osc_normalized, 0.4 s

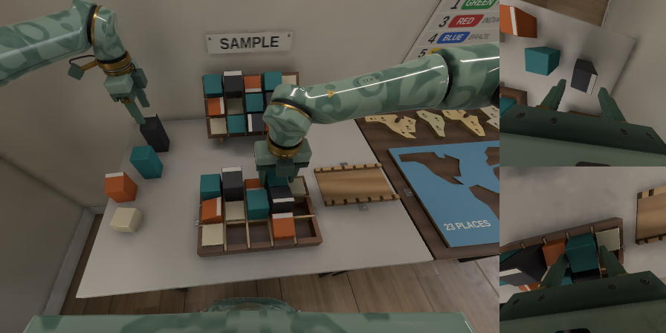R 431 -69 101, 0 0 -100, 8 -100 0, 62. L 621 299 156, 0 0 -100, 99 12 0, 61. Base. Camera 170 0 527, 57 0 -82, -1 -100 0

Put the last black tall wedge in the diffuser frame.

[0.005, -0.027, 0.144, 0.000, 0.001, -0.007, -0.13, 0.000, 0.000, 0.000, 0.000, 0.000, 0.000, -0.11, 0.000, 0.000, 0.000]
